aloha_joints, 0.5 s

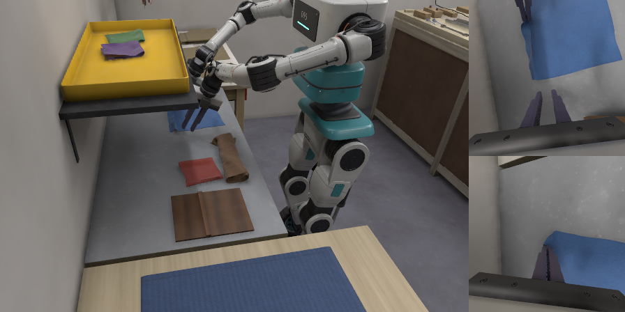R joints 61 59 -90 93 -132 36 -37, 578 -314 24, 57 12 -81, -82 2 -57, 4. L joints 75 1 -104 76 51 -62 -4, 542 -83 45, 44 -14 -89, -89 2 -45, 25. Torso joints 404. Base. Camera 657 1172 756, -19 -80 -56, -97 22 1
[1.313, 0.023, -1.809, 1.326, 0.891, -1.078, -0.068, 0.20, 1.065, 1.030, -1.576, 1.621, -2.310, 0.626, -0.649, 0.03, 0.404, 0.000, 0.000, 0.000]

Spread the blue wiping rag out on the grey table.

[1.312, 0.009, -1.798, 1.310, 0.922, -1.087, -0.088, 0.20, 1.080, 1.040, -1.573, 1.636, -2.286, 0.643, -0.663, 0.13, 0.404, 0.000, 0.000, 0.000]
